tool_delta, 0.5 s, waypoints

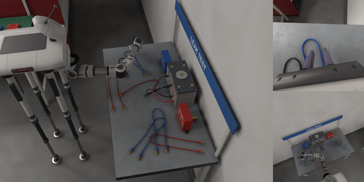R -60 1567 1817, -23 85 48, 89 -1 45, 29. Base. Camera 1621, -1 76 64, 100 2 0

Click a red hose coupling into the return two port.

R479467443473496545500 B500500500
